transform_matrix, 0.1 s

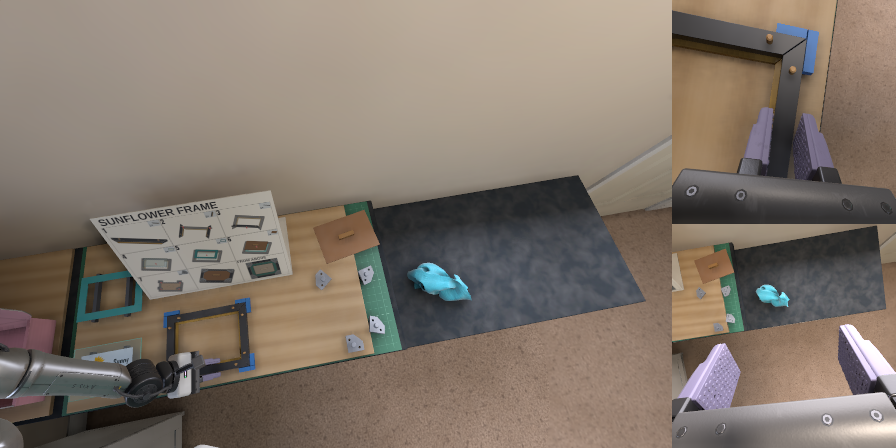R 277 -401 674, 52 12 -85, 34 -94 8, 94. L 103 322 38, 21 -58 -79, -94 -34 0, 23. Base. Head 10 68. Camera 215 10 934, 36 6 -93, 17 -99 0
right matrix: 0.781 0.343 0.521 0.277 0.333 -0.936 0.117 -0.401 0.528 0.082 -0.846 0.674; gripper: 0.094
left matrix: 0.270 -0.940 0.208 0.103 -0.740 -0.341 -0.580 0.322 0.616 0.002 -0.787 0.038; gripper: 0.023
base: 0.000 0.000 0.000
head: 0.173 1.194

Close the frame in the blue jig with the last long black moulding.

left matrix: 0.269 -0.941 0.208 0.103 -0.741 -0.340 -0.579 0.322 0.616 0.002 -0.788 0.039; gripper: 0.032
head: 0.170 1.193
